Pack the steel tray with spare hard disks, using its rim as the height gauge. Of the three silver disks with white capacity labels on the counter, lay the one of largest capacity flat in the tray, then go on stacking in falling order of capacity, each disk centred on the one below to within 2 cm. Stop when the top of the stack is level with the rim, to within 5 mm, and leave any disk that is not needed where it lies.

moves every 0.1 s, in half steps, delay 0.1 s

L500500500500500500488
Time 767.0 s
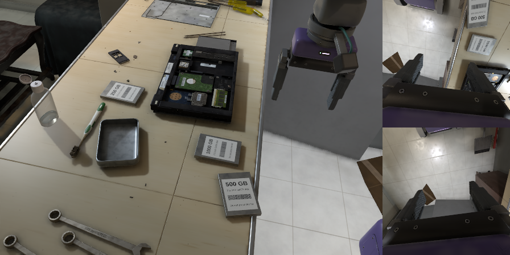C545 R641577377500600500402500521094e674508311 L555596365500600500402500521094e553502298

L493506499
L484516499500498500500
L473526501502486499500
L467532502503470501500
L467534502504456500500
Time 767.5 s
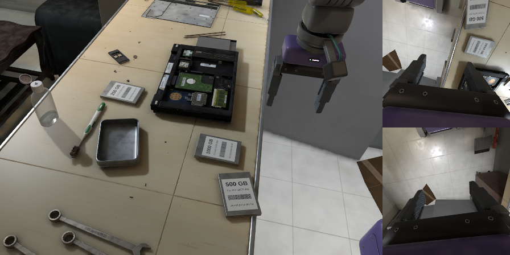C545 R641577377500600500402500521094e674508311 L550601365500600501400500509082e553503301

L471532502504450500500
L473530501505448502500
L473528501505448502500
L474526502505448502500
L476526501505448502500
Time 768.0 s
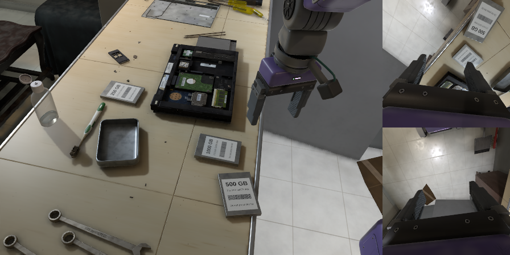C545 R641577377500600500402500521094e674508311 L543609365498600506408500462082e551504304

L478526501505448504500
L478526501505448504500
L478526501505450504500
L475528500505448504500
L475530500503448505500
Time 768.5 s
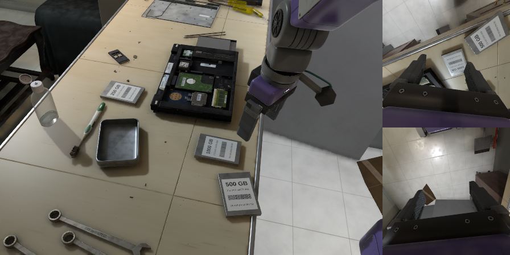C545 R641577377500600500402500521094e674508311 L536617366491599507437500423082e550506309

L478532501502448504500
L478534501502450504500
L477538499503454505500
L481538499502464504500
L488534499501480502500
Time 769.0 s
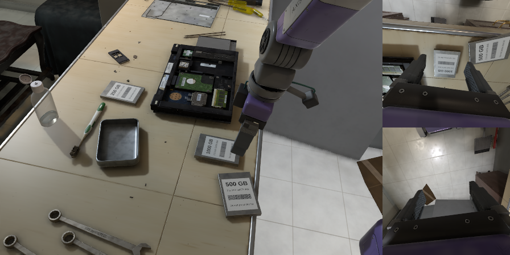C545 R641577377500600500402500521094e674508311 L530626365485599504475500403082e550510318

L496522500501492502500
hold
L500500500
L500500500500500500500
hold
L498508501
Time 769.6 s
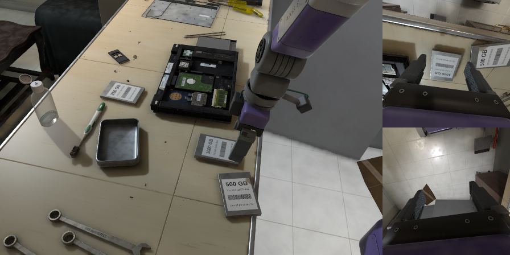C545 R641577377500600500402500521094e674508311 L530629365485599503479500402082e550511321

L498520501501500502500
L500530500
L500530500501500502500
L499522498
L500514500
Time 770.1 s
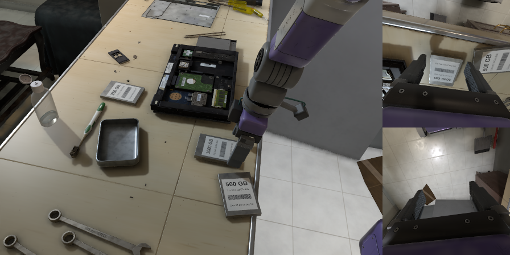C545 R641578377500600500402500521094e674508311 L529635366483599504479500402082e550514326

L500508500
hold
L500502500
L500502500500500500476
hold
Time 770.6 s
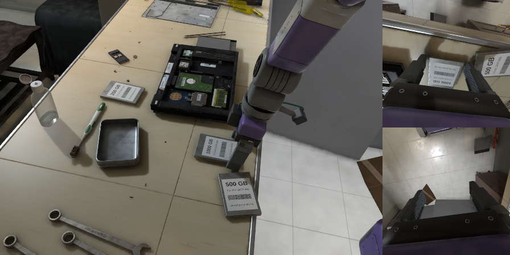C545 R641577377500600500402500521094e674508311 L529637366483599504479500402082e550514328

hold
hold
hold
hold
hold
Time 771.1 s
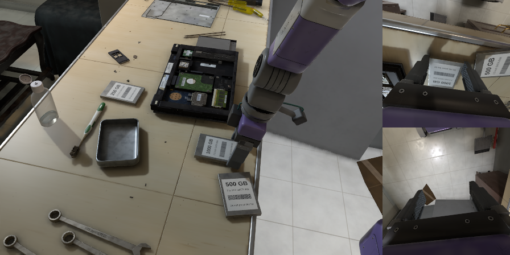C545 R641577377500600500402500521094e674508311 L529637366483599504479500402069e550514328

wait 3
L497482499
L490464498
L471444497500504500500
L448434496499512498500
L427438495498528496500
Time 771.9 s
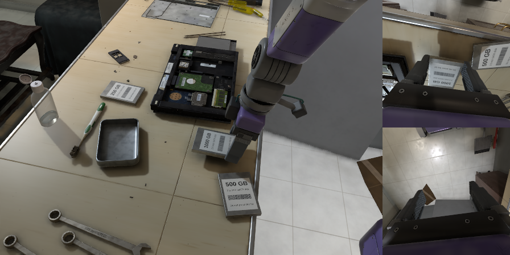C545 R641577377500600500402500521094e674508311 L525628365484599504477500403069e548510318

L416452495496544493500
L415466493495552491500
L419476493496556493500
L424484493494556494500
L424488493494556494500
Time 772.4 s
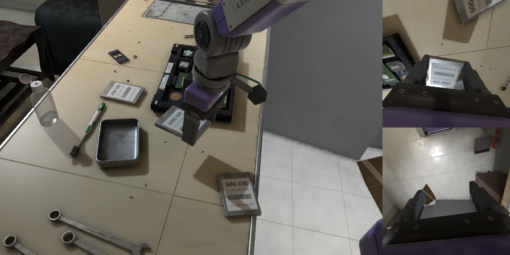C545 R641577377500600500402500521094e674508311 L503617364493600506438500421069e541512314

L424494493493556495500
L423498491493556495500
L418504491491556496500
L414508491492556498500
L411518490493550499500
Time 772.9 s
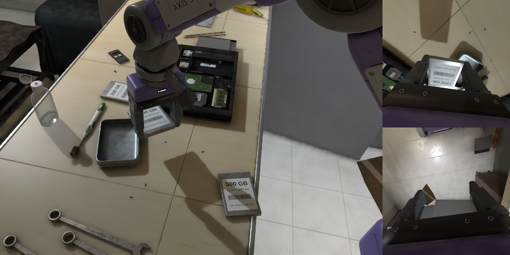C545 R641577377500600500402500521094e674508311 L481617362500600500407500463069e530524320

L416528490493542499500
L440532493496526500500
L467530497
L488516499501502502500
L498504501
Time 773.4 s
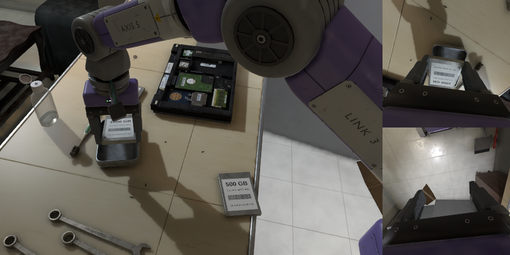C545 R641577377500600500402500521094e674508311 L465624360501600496401500487069e522536323

hold
hold
L494512501500502500500
L490522503
L494530501502502499500
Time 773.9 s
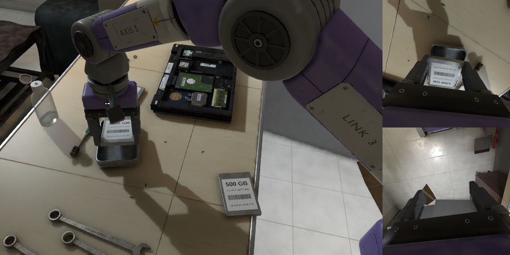C545 R641577377500600500402500521094e674508311 L465626361500600496401500489069e520538324

L498530501
L500522500
L501512502
L500504500
L500502500500500500513
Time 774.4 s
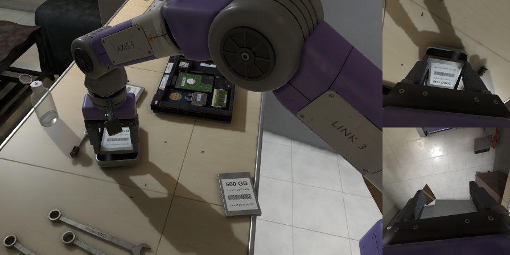C545 R641577377500600500402500521094e674508311 L464632361501600497401500489069e519541325

L500502500
hold
hold
hold
hold
